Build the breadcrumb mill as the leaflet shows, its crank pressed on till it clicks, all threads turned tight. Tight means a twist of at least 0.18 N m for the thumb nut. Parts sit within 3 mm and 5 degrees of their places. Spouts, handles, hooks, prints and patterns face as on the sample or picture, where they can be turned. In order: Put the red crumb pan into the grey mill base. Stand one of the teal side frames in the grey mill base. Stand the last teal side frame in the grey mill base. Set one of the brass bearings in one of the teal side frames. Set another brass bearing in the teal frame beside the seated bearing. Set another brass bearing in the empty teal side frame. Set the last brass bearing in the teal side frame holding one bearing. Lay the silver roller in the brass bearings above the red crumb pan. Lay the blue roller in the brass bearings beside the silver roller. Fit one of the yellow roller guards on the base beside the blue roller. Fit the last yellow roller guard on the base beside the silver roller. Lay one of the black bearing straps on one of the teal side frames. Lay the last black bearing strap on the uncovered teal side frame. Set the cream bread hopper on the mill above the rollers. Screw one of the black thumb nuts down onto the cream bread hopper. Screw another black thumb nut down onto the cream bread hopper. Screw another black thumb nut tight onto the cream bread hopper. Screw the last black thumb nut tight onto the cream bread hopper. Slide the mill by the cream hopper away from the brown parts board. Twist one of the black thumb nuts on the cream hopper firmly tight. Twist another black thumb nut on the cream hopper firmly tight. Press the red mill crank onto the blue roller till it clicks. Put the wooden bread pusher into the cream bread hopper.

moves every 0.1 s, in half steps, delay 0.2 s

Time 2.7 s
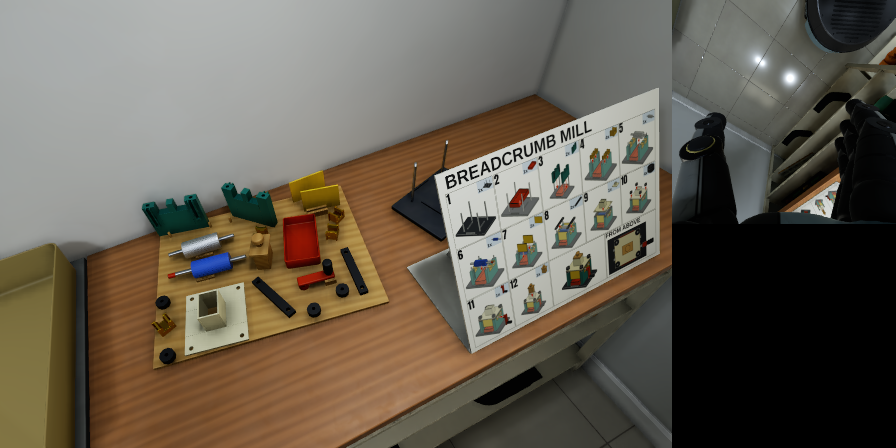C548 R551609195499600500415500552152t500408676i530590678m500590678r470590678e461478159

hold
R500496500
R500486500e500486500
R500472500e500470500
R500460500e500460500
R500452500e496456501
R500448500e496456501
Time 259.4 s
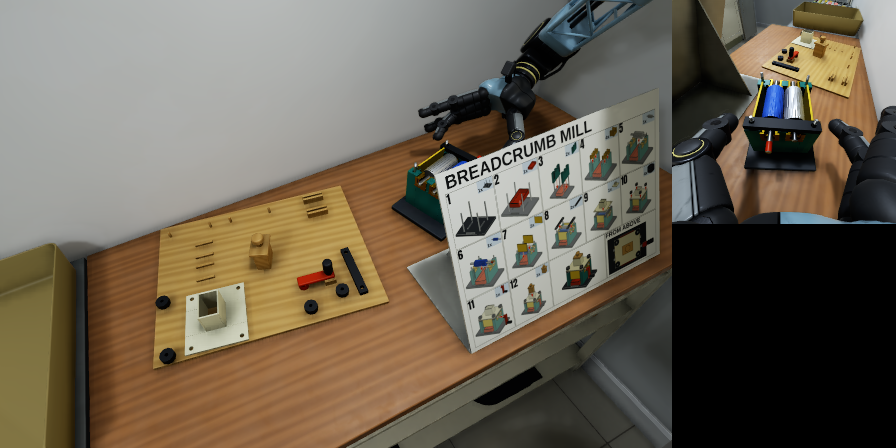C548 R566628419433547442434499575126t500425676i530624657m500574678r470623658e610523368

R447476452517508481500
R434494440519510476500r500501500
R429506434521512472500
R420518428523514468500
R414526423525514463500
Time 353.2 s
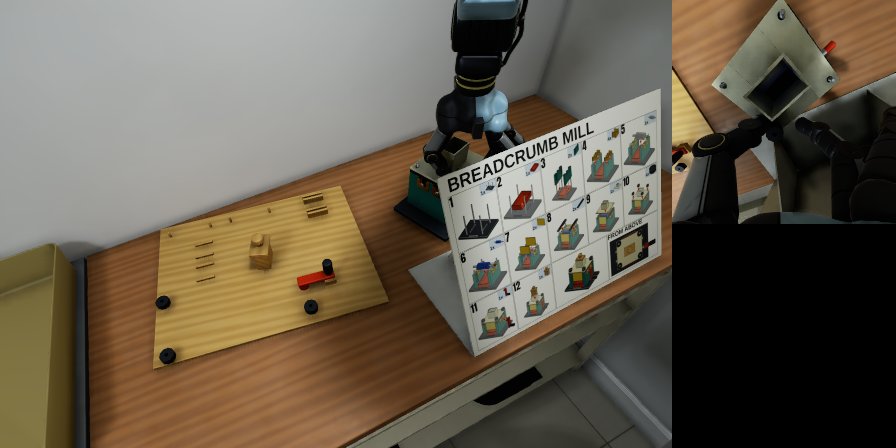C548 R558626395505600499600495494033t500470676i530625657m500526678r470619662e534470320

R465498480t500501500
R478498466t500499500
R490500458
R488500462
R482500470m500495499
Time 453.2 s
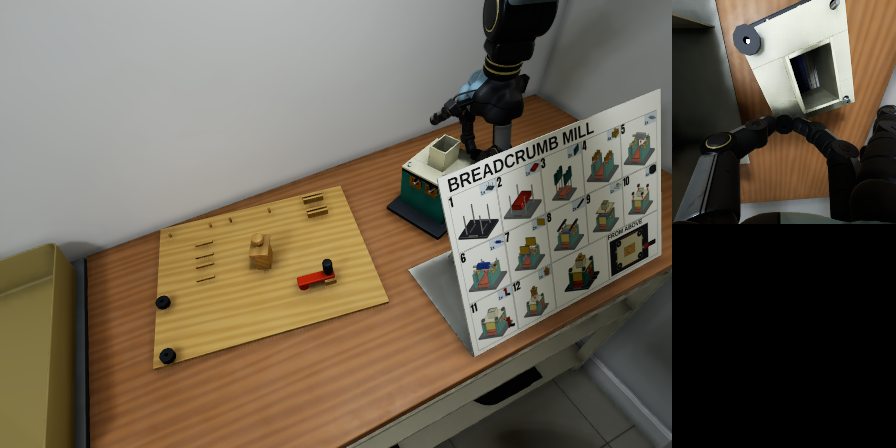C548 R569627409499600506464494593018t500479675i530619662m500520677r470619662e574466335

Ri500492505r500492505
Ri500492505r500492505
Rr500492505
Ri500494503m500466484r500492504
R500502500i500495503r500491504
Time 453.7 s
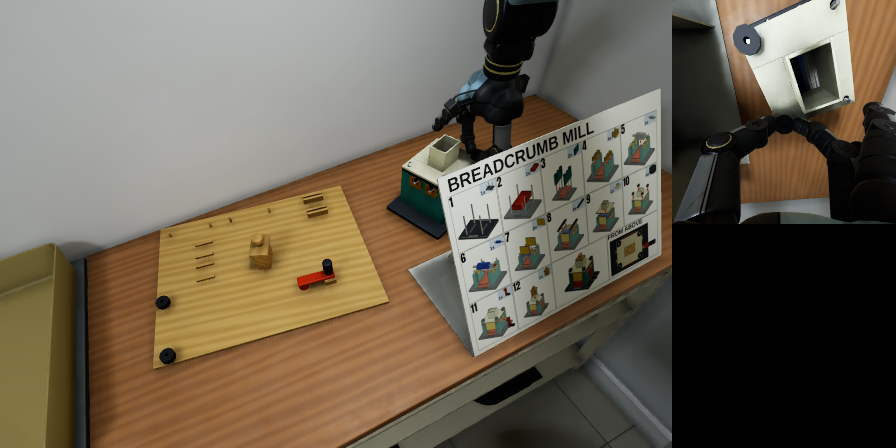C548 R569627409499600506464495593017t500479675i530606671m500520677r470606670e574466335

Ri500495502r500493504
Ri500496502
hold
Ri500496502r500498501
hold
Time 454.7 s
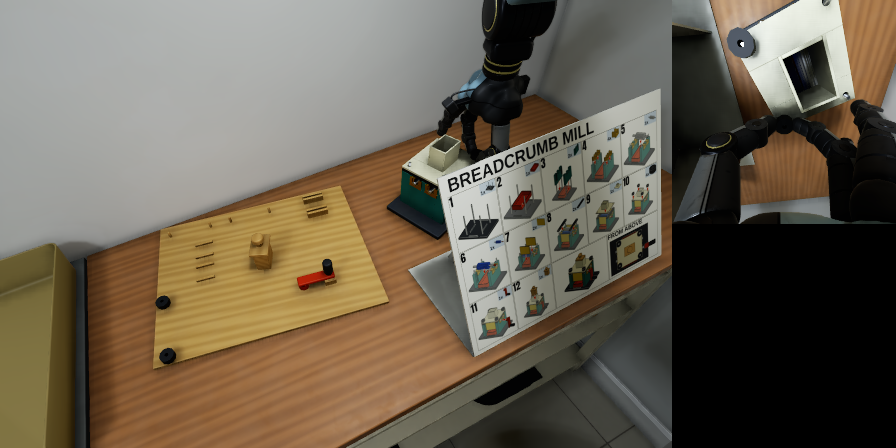C548 R569627409500600505473495596017t500479675i530596676m500520677r470594677e573467335

R500502500500538500500
R500502500500534500500
R500500500500490500500
hold
R500500500500492500500
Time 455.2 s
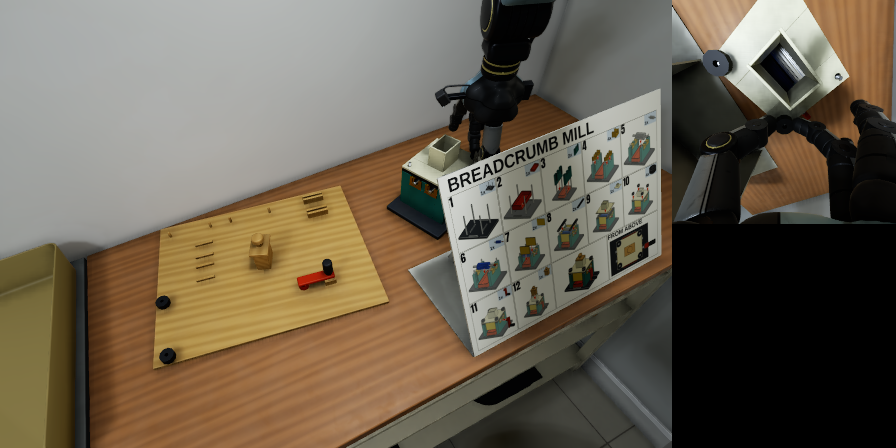C548 R568627409501600506500494600018t500479675i530596676m500520677r470594677e567467334

hold
hold
R500500500500508500500
R500500500500514500500t500527487i500499500m500460478
R500500500500516500500t500528486m500459477
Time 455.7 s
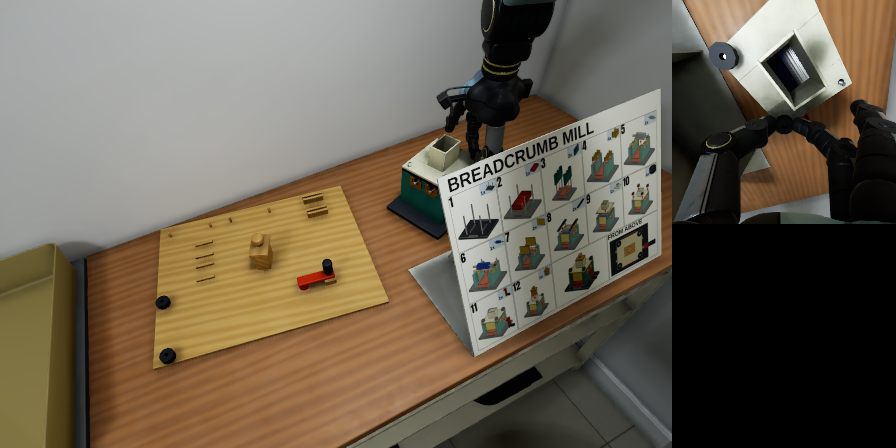C548 R569627409500600506492494600017t500479675i530596676m500520677r470594677e569467334

R500500500500516500500m500458477
R500500500500512500500
hold
hold
Rt500527487m500460478
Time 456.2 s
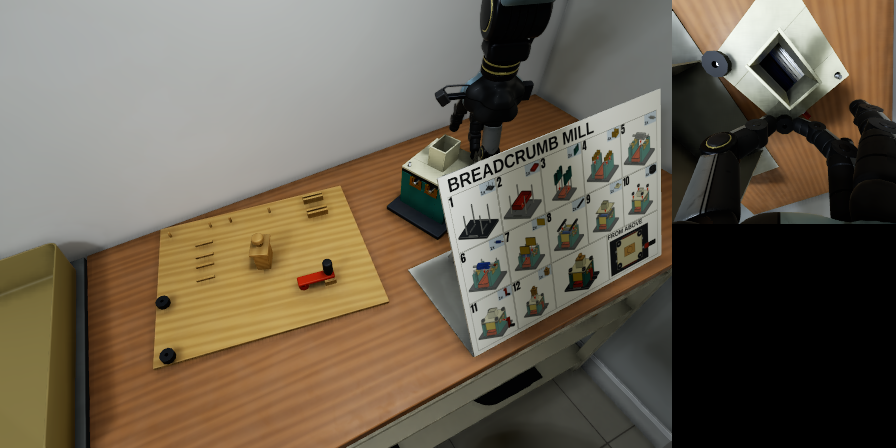C548 R569627409501600506503494600017t500479675i530594676m500520677r470594677e567467334

Rt500513495m500479492
Rt500499500m500499500
Rm500501500
hold
Rt500500499
R500500500t500499500m500501500
Rt500494500i500504498m500505500r500504498
Rt500492500i500516492m500507500r500516491
Ri500517491r500517491
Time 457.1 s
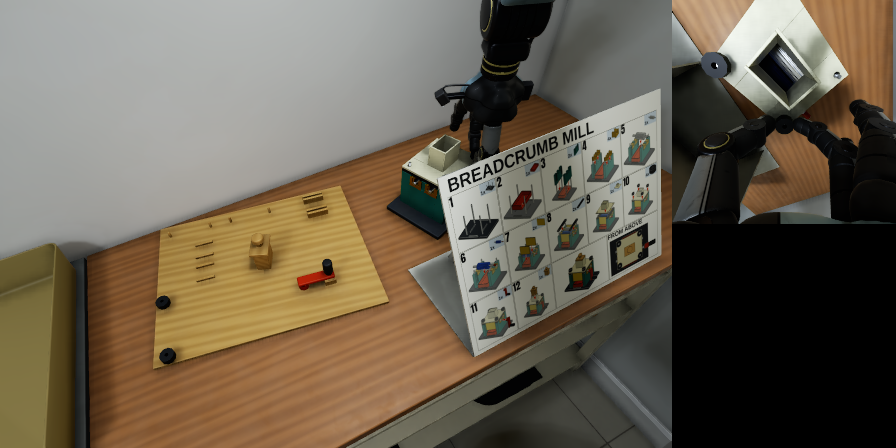C548 R568627409501600506504494600023t500476675i530594676m500523678r470594677e566467334

Rt500497500i500516490m500502500r500516490
Ri500514490r500516489
Ri500513490r500513490
Ri500510492r500510492
hold
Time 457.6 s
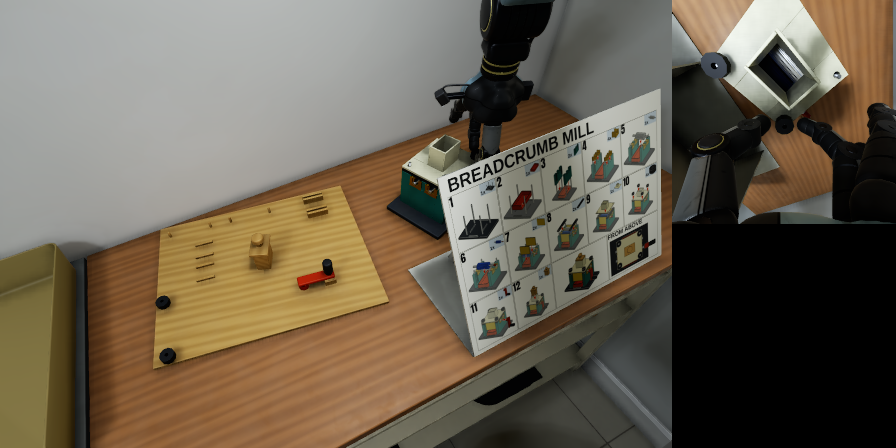C548 R568627409501600506504494600035t500470676i530617663m500528678r470618663e566467334

R500492500r500503497
R500484500
R496464498i500501499r500504497
R491444496r500504496
R473434488500498500500r500503497
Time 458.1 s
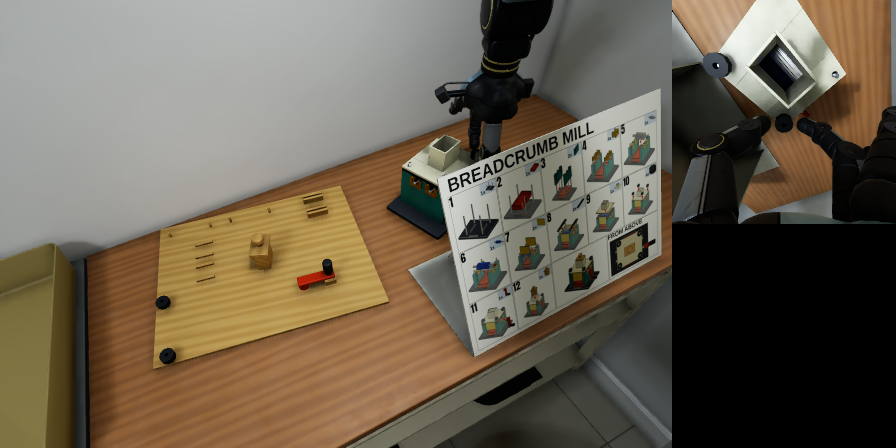C548 R568626410501600506504494600035t500470676i530624658m500528678r470622660e567466333

R447438477498496499500r500501499
R418454468498496499500
R393476459500494500500
R380496454500494500500
R379512453498494499500
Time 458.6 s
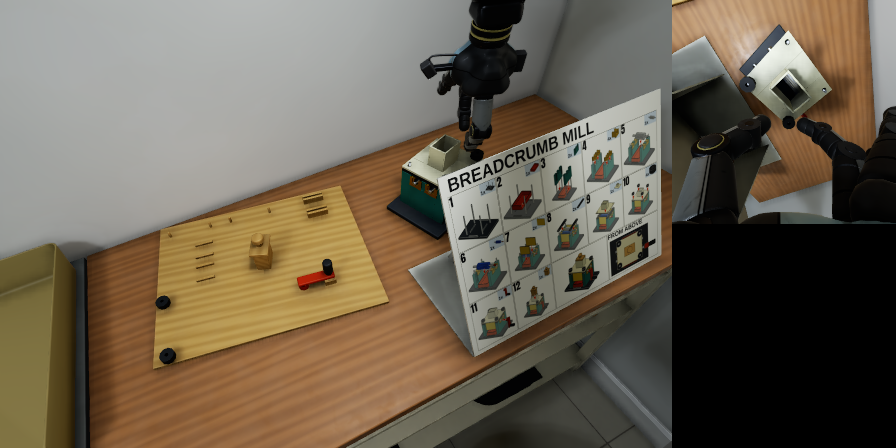C548 R557611405501600505502495600035t500470676i530625657m500528678r470625656e563458322

R380522454497494501500
R380524454499494502500
R381522452500494500500
R379522451500494500500
R379524453499494502500
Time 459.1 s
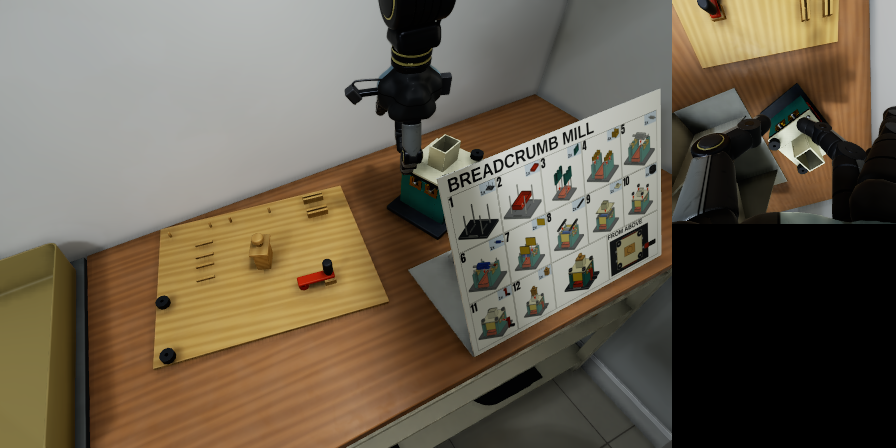C548 R522614391501600505496495600035t500470676i530625657m500528678r470625657e544459313

R382524455499494502500
R383524453499492502500
R379524451499492502500
R379524453500494500500
R380524454502494501500
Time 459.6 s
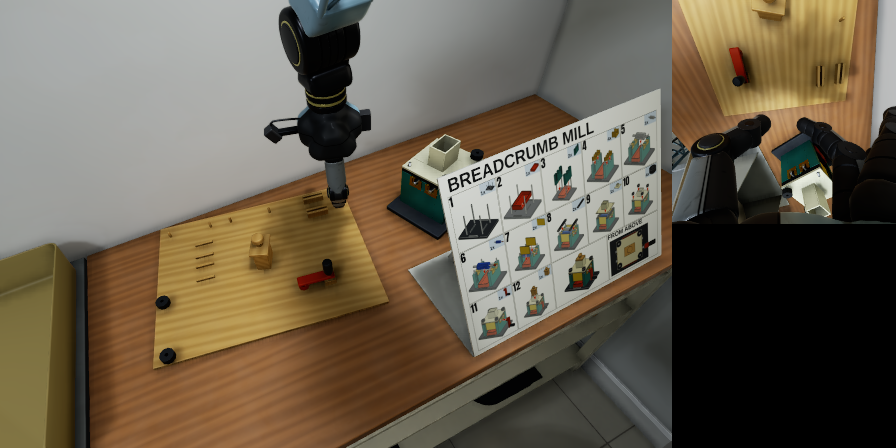C548 R493620380500600505490496599035t500470676i530625657m500528678r470625657e530465309

R381524452501494503500
R383522453499494502500
R382522455499494502500
R380524454499494502500
R381524452499494502500
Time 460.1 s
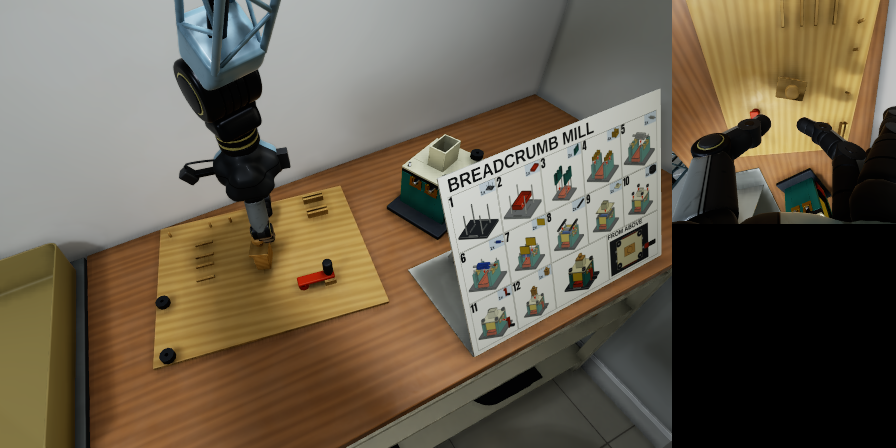C548 R460626367500600504485496599035t500470676i530625657m500528678r470625657e513474303

R381526452501494503500
R383528453501494503500
R387530454500492500500
R400534460
R416536467501496503500
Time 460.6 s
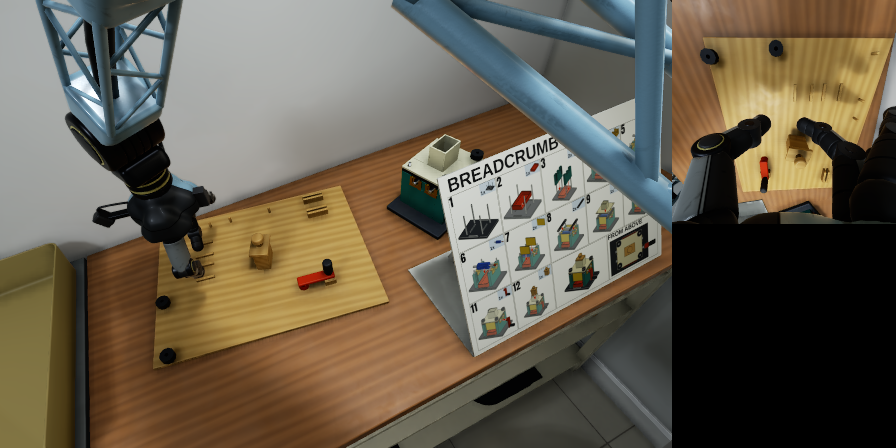C548 R428633355500600504479496598035t500470676i530625657m500528678r470625657e497489297

R442536477
R468534488501498503500e477538492
R486528496e486524496
R496520498e495512502
R502508501499500502500e498504504
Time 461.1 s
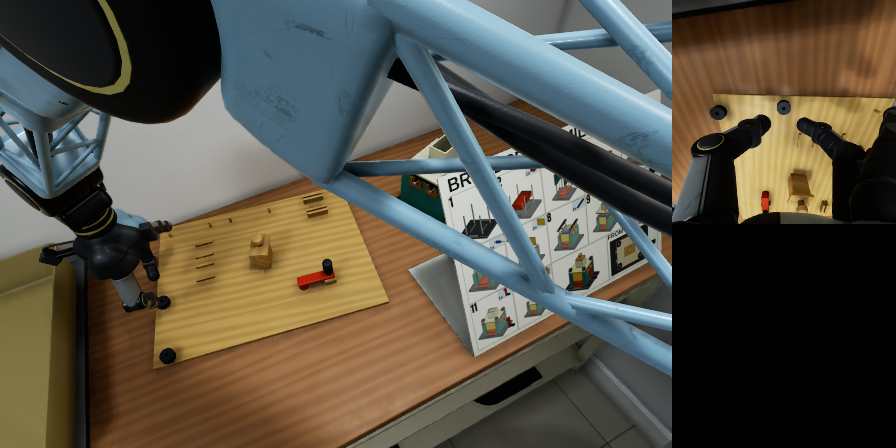C548 R408643347500600504475496597035t500470676i530625657m500528678r470625657e486505293

R502504501
hold
hold
R502498501
hold
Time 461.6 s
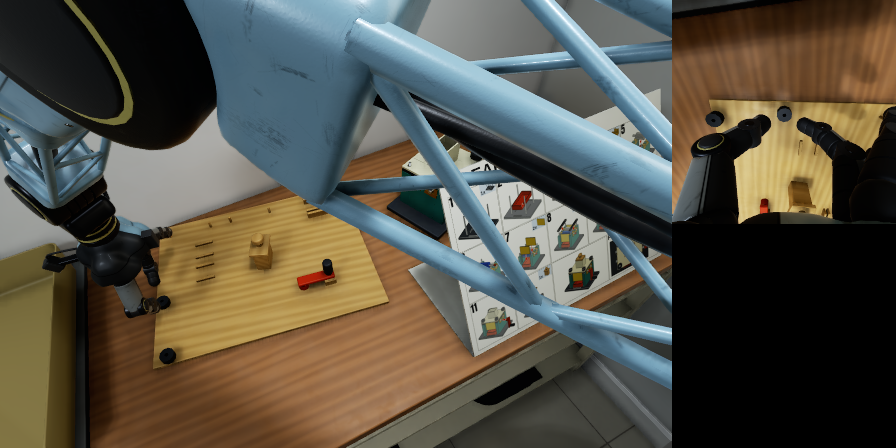C548 R407646347499600504475496597035t500470676i530625657m500528678r470625657e485507293

hold
R500502500
R501508503
R501518507500498500500
R503528508
R502534505
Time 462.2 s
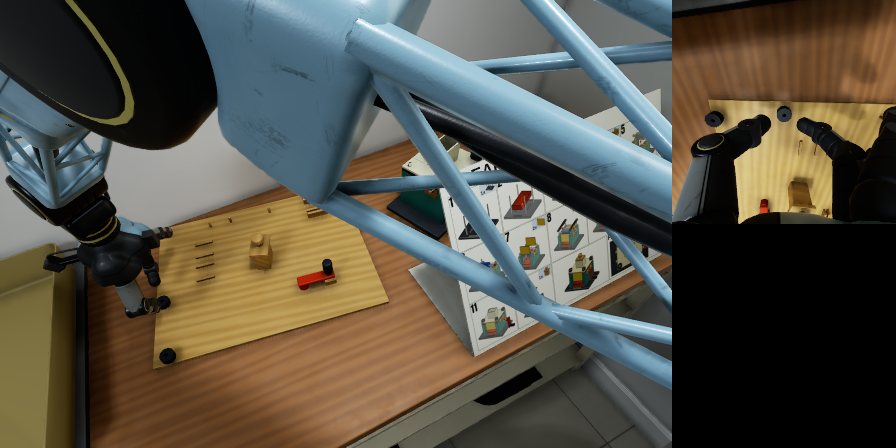C548 R408647347499600504475496597035t500470676i530625657m500528678r470625657e485508294

R502528501
R501518498
hold
R500500500
hold
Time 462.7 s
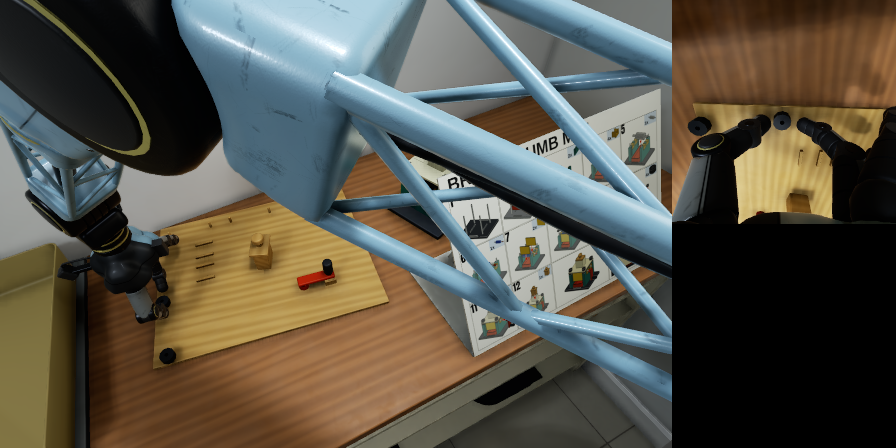C548 R408654348499600504474496597035t500470676i530625657m500528678r470625657e484512295

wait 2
R502502501500498500500
R502504501
R500504500
R500504500
R500500500
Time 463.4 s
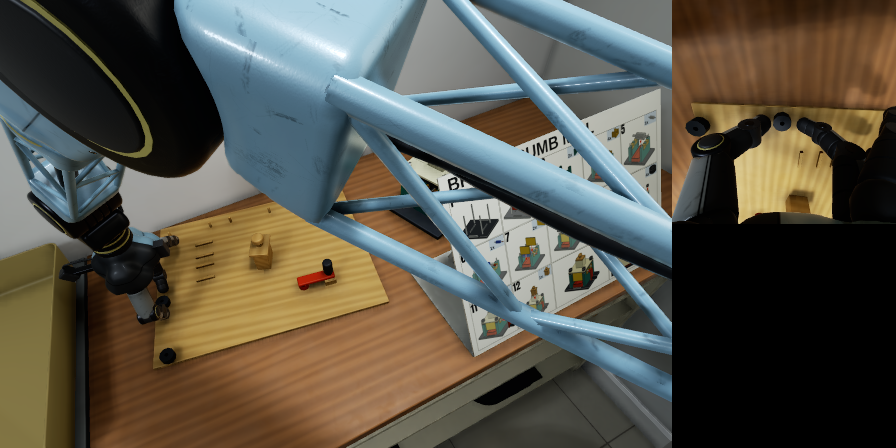C548 R408654348499600504474496596035t500470675i530625657m500528678r470625657e484512295

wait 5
Rt500502501m500498501
Rt500504500m500496500
Rm500496500
Rt500505500m500495500
Rt500505500m500495500
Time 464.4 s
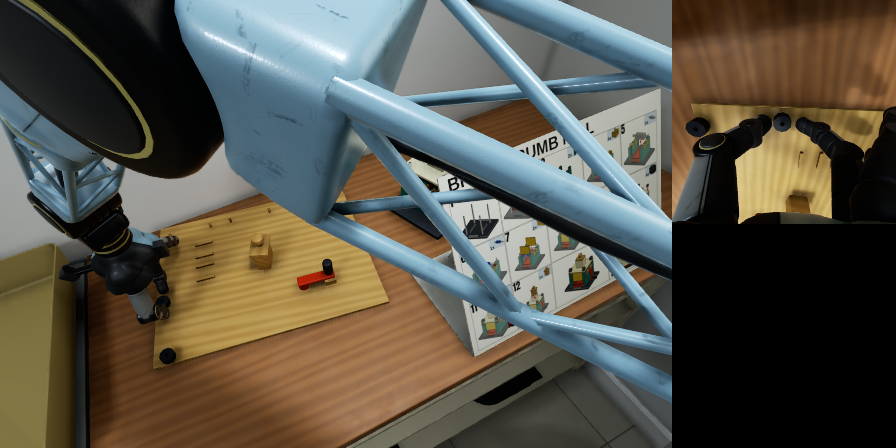C548 R408654348499600504474496596030t500472676i530625657m500525678r470625657e484512295

hold
Rt500505500m500495500
Rt500501500m500498500
Rt500504498i500497503m500493497r500497503
Rt500507497i500493506m500487495r500493506
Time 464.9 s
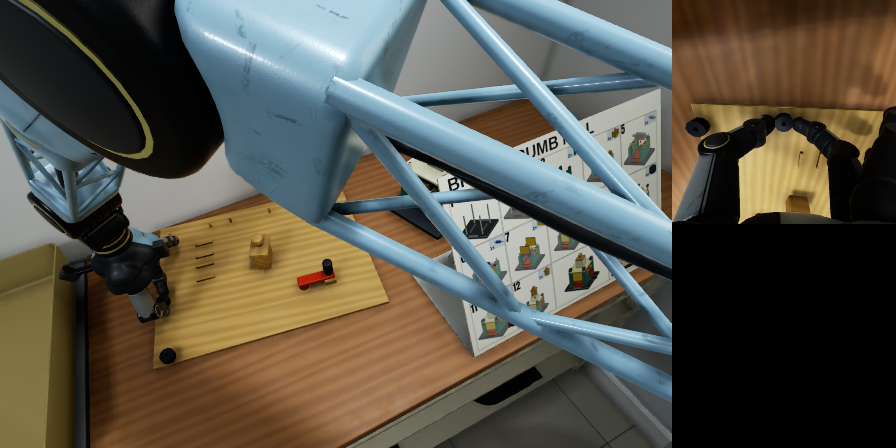C548 R408654348499600504474496596022t500476676i530625657m500521678r470625657e484512295

Rt500509496i500493506m500486494r500493506
Rt500510497i500492506m500486495r500492506
Rt500509497i500492506r500492506
Ri500492506r500492506
Ri500492505r500492505
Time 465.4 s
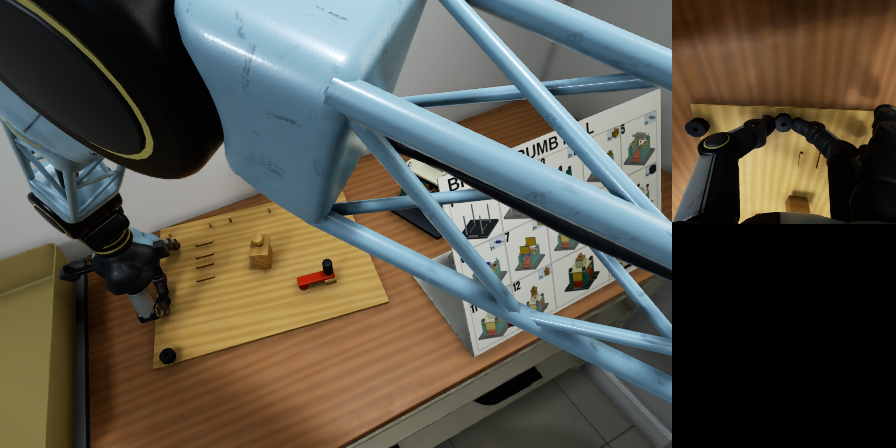C548 R408654348499600504474496596019t500477675i530615665m500520677r470615664e484512295

R500494500i500492505r500492505
R500484500i500492505r500492505
R505468502i500492505r500492505
R514448508501496498500i500493504r500492504
R534436517501490498500
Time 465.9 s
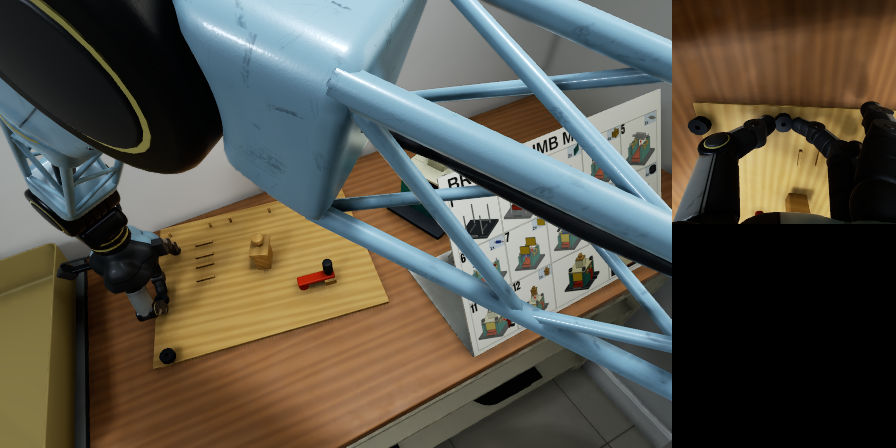C548 R408652348499600504474496596019t500477675i530605672m500519677r470605672e484512295

R563434535500480500500
R592442549498470499500i500498501r500496501
R609454561498466499500
R612466563500464500500
R614470563500462500500
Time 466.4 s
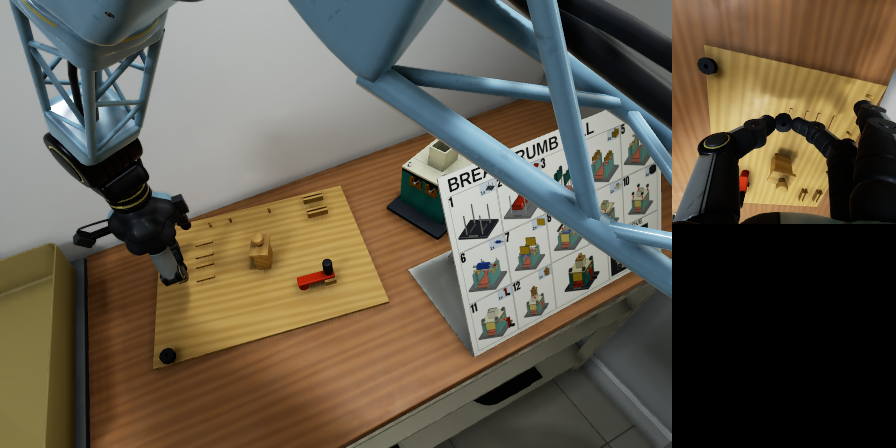C548 R424637356498600504457496590019t500477675i530599675m500519677r470596675e494495299

R616472564499462497500
R618474565499462497500
R616476564498462499500
R618474565500464500500
R619474563501464498500
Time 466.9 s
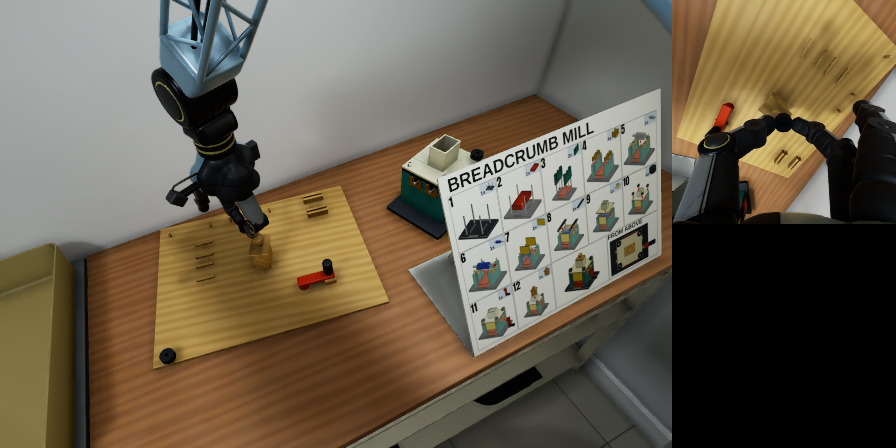C548 R455629373497600503428495569019t500477675i530598675m500519677r470594676e515480313

R617474562499462497500
R614474563498462499500
R617474567500462500500
R618474565500462500500
R615474562498464499500
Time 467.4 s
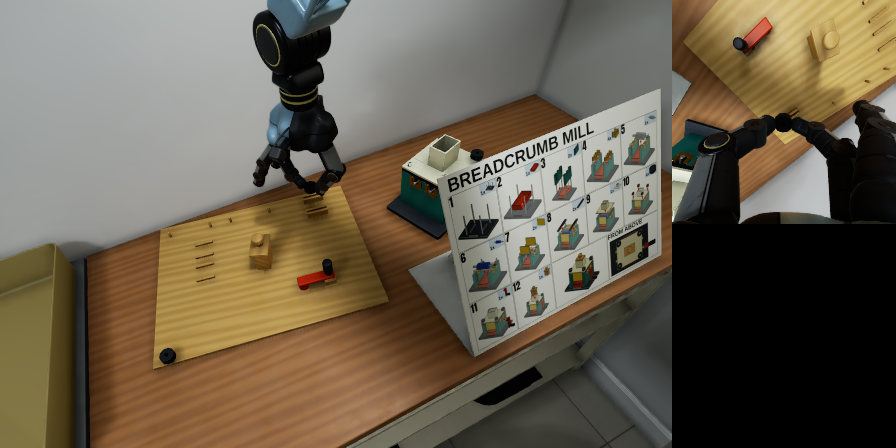C548 R489621392496600502407495536019t500477675i530598675m500519677r470594676e545470328

R616476564499464497500
R616474564501462498500
R617474562500462500500
R616474564500464500500
R616480564500464500500
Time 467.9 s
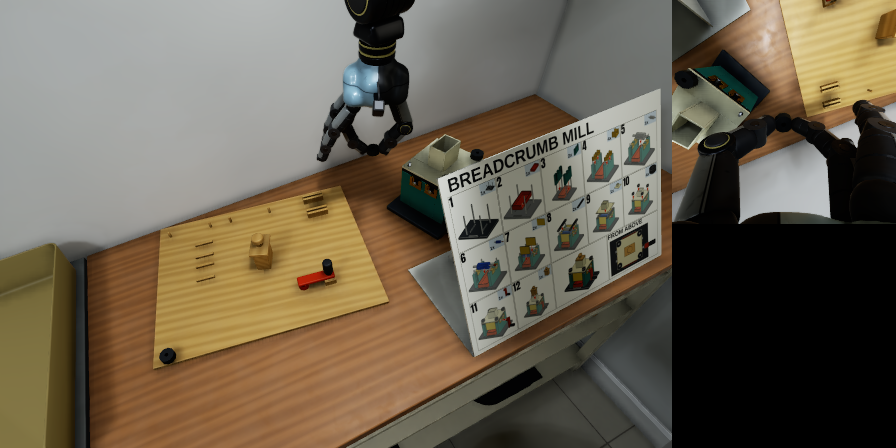C548 R517615408496600501400496504019t500477675i530598675m500519677r470594676e564468334

R612488563500462500500
R606502558501466498500
R585522546501474498500
R557540529500482500500
R528544517500490500500
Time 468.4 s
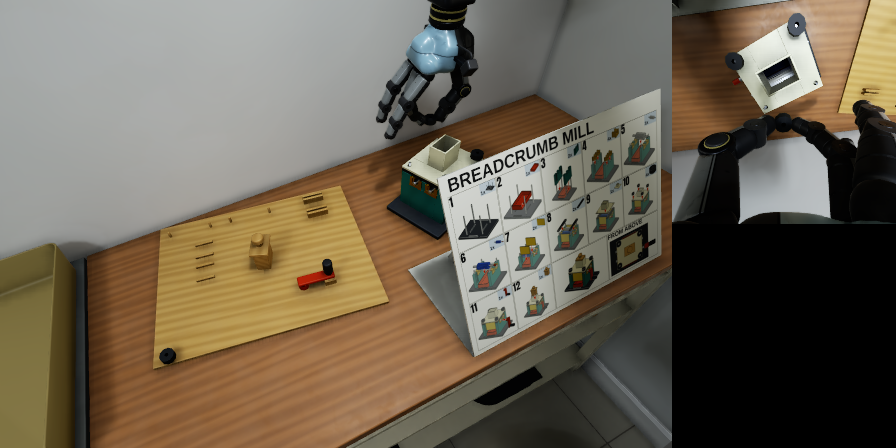C548 R548612424496600499404496471019t500477675i530598675m500519677r470594676e586471341

R511538505
R502526501
R500514500
R500506500
hold
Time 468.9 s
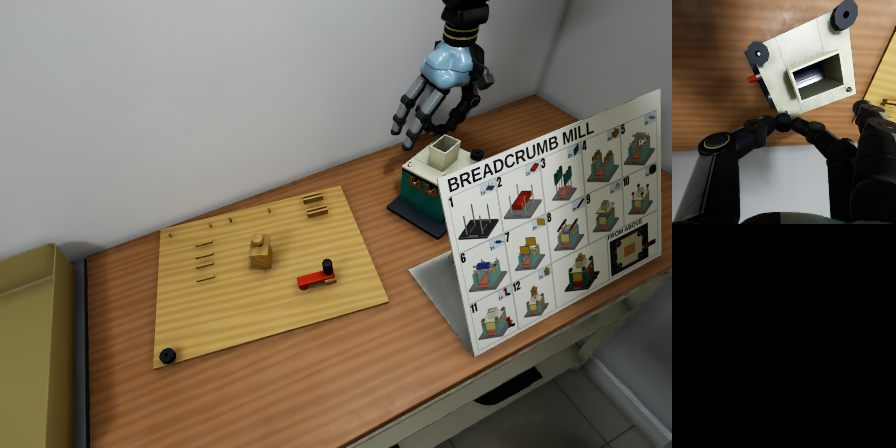C548 R553622427496600498406495465019t500477675i530598675m500519677r470594676e591477347

hold
hold
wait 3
R500500500500498500500
R499500497498496499500
R497502497
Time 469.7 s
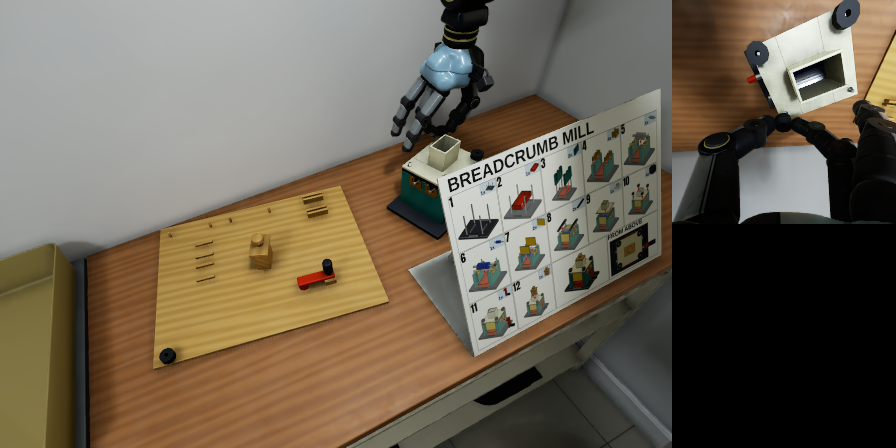C548 R553622427496600499406496465019t500477675i530598675m500519677r470594676e591478347

R497502497498498499500
R497500497498498499500
R498500499
R500502500
R500506500
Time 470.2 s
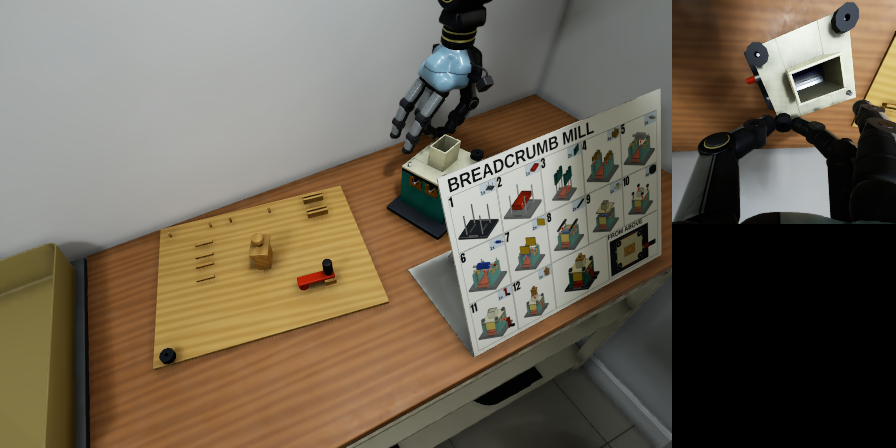C548 R553622426496600497407496463019t500477675i530598675m500519677r470594676e590478348

R500510500
R500512500
R500512500
R500510500
R500510500
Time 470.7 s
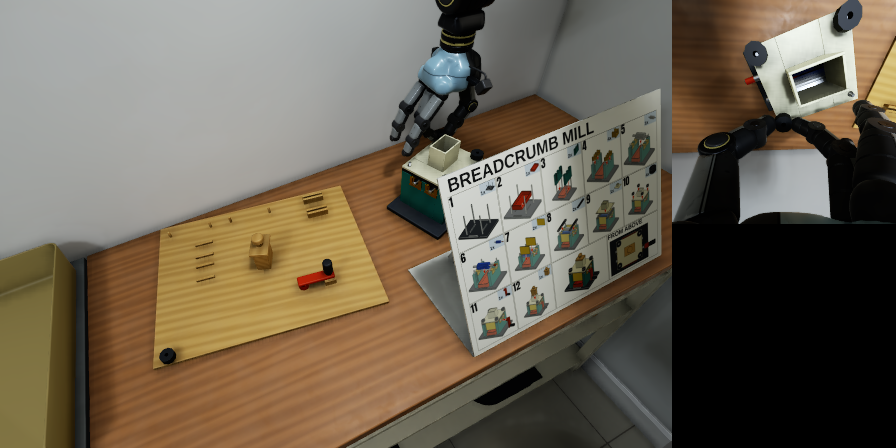C548 R553625426496600497407496463019t500477675i530598675m500519677r470594676e590480349

R501512498
R500498500
hold
hold
hold
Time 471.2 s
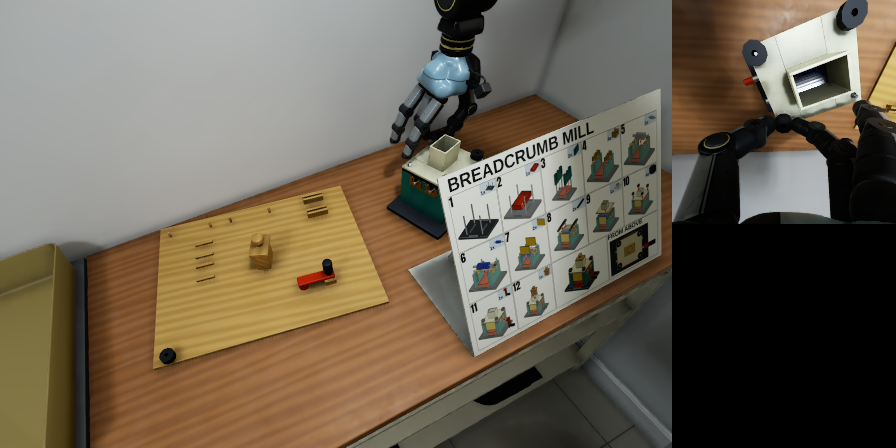C548 R552625427496600497407496463019t500477675i530598675m500520677r470594676e590480349

hold
hold
R501500498500514500500
R501500498500528500500
R500500500500534500500
R500502500500534500500
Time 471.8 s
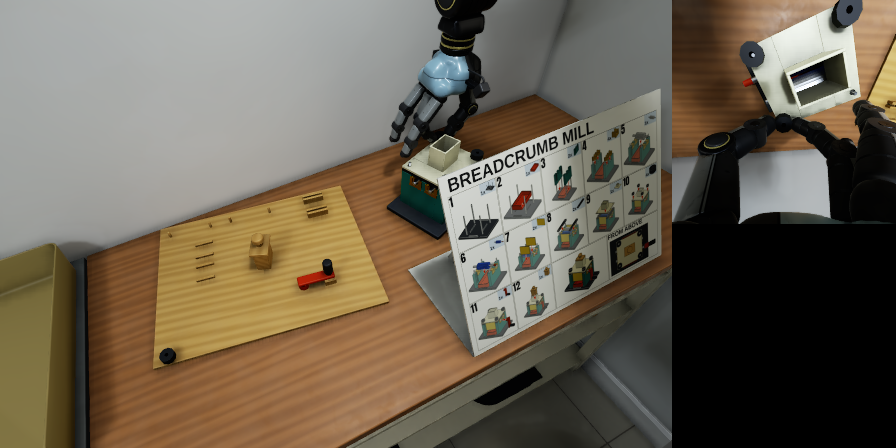C548 R553625426496600497404495473019t500477675i530598675m500520677r470594676e589479349

R500500500500534500500
R501500498500530500500
R501502498500518500500
hold
R500500500
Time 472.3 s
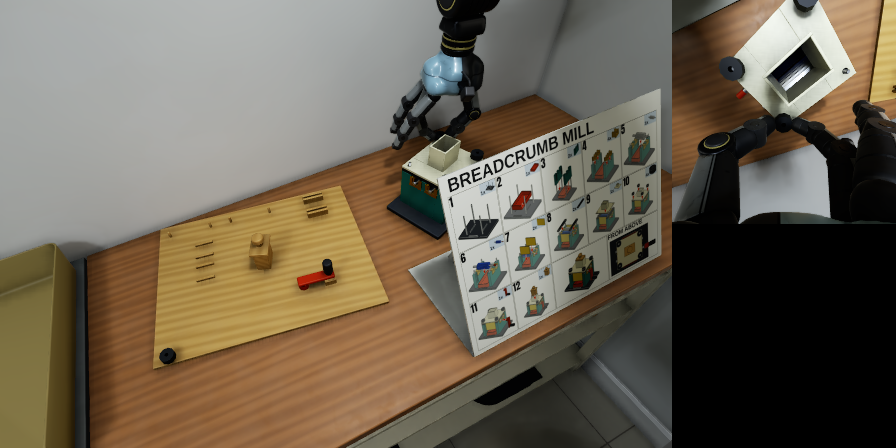C548 R553626426496600499400495499019t500477675i530598675m500520677r470594676e586478348

hold
Rt500507498i500499500m500490497
R501500498502500501500t500502499m500496499
Rt500499500i500501500m500501500
R499500502502502501500i500501500
R498502505t500499500
R491502509t500499500m500501500
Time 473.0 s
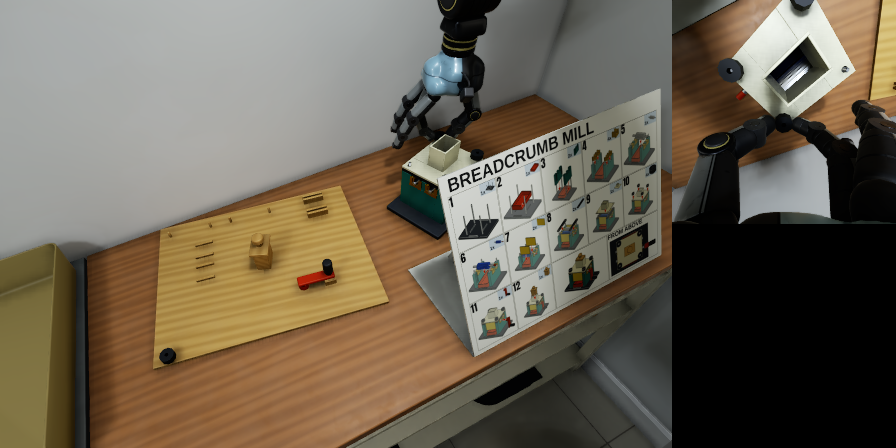C548 R553625426495600499400495500022t500476675i530598675m500521678r470594676e586478347

R484500511t500497500i500501499m500503500r500502499
R487500490
R492500468
R488500462
R482500470t500503499i500501500
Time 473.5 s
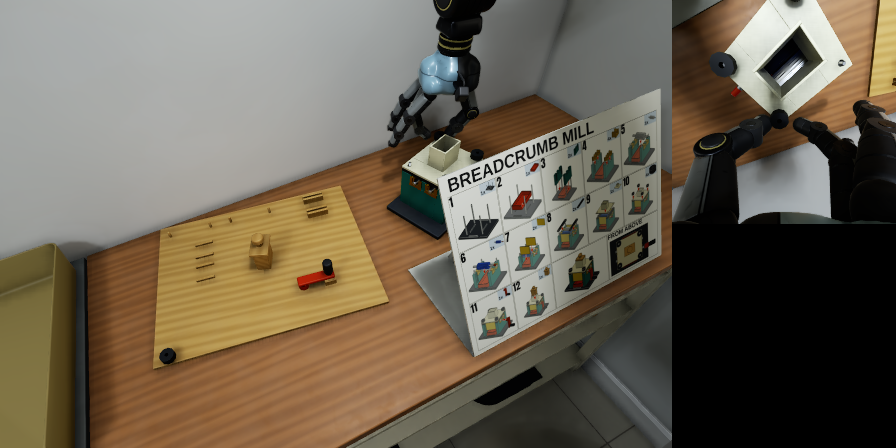C548 R551626427495600500400495501029t500471676i530599675m500523678r470595675e585478347

R496502483
R516502494t500504499
R531500509i500501499r500502499
R533500523t500501500i500512492m500501500r500515492
R521500536t500499500i500518488r500520489
